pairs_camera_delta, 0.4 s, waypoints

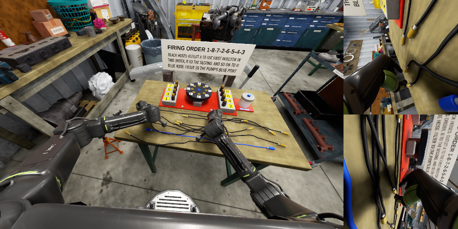R 282 39 678, 73 23 64, -29 -75 60, 14, tips 15 26 125, 15 68 126, 6 43 75, -10 40 66, -21 39 60. L -209 -6 711, -76 33 56, -15 74 -65, 14, tips 15 -26 124, 15 -67 125, 6 -43 75, -10 -40 66, -21 -39 59. Base. Head 3 49. Camera 569, 0 -65 -76

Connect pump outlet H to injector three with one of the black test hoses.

R: position x=+4 y=+11 z=+2 rotation rx=-0.1 ry=-1.8 rz=-2.0 grip=+1 thumb thumb_x=+0 thumb_y=+0 thumb_z=+0 index index_x=-1 index_y=+1 index_z=+0 middle middle_x=+0 middle_y=+0 middle_z=+0 ring ring_x=+0 ring_y=+0 ring_z=+0 little little_x=+0 little_y=+0 little_z=+0 | L: position x=+0 y=+0 z=+0 rotation rx=+0.1 ry=+0.0 rz=+0.0 grip=+1 thumb thumb_x=+0 thumb_y=+0 thumb_z=+0 index index_x=+0 index_y=+0 index_z=+0 middle middle_x=+0 middle_y=+0 middle_z=+0 ring ring_x=+0 ring_y=+0 ring_z=+0 little little_x=+1 little_y=+0 little_z=+0 | head pan=-0.2 tilt=+0.0
